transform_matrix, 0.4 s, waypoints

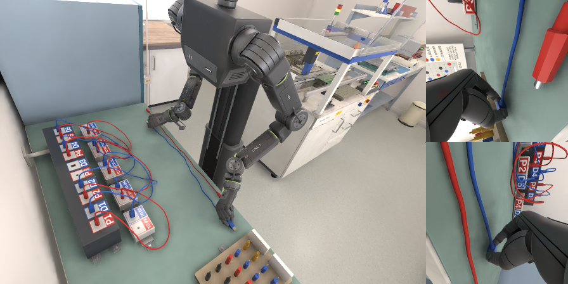R 187 -241 12, 7 -74 -67, 100 10 0, 3, tips 13 28 104, 13 50 106, 6 37 54, -8 34 49, -18 33 44. L 191 394 12, 0 74 -67, -100 0 -1, 2, tips 13 -29 104, 13 -51 106, 6 -37 54, -8 -34 49, -18 -34 44. Base. Camera 611 612 743, -56 -53 -64, -77 61 18
right matrix: -0.064 0.995 0.073 0.187 0.668 0.097 -0.738 -0.241 -0.741 0.002 -0.671 0.012; gripper: 0.003; thumb: 0.013 0.028 0.104; index: 0.013 0.050 0.106; middle: 0.006 0.037 0.054; ring: -0.008 0.034 0.049; little: -0.018 0.033 0.044
left matrix: 0.003 -1.000 0.005 0.191 -0.673 0.002 0.740 0.394 -0.740 -0.006 -0.673 0.012; gripper: 0.002; thumb: 0.013 -0.029 0.104; index: 0.013 -0.051 0.106; middle: 0.006 -0.037 0.054; ring: -0.008 -0.034 0.049; little: -0.018 -0.034 0.044
base: 0.000 0.000 0.000

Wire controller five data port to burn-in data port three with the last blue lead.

right matrix: -0.079 0.995 -0.053 0.201 0.762 0.026 -0.647 -0.248 -0.643 -0.092 -0.761 0.040; gripper: 0.000; thumb: 0.014 0.035 0.102; index: 0.014 0.042 0.103; middle: 0.006 0.038 0.053; ring: -0.008 0.035 0.048; little: -0.018 0.034 0.044
left matrix: 0.035 -0.999 0.016 0.224 -0.786 -0.017 0.618 0.346 -0.617 -0.034 -0.786 0.053; gripper: 0.000; thumb: 0.014 -0.035 0.103; index: 0.014 -0.043 0.104; middle: 0.006 -0.038 0.052; ring: -0.009 -0.035 0.047; little: -0.018 -0.034 0.043
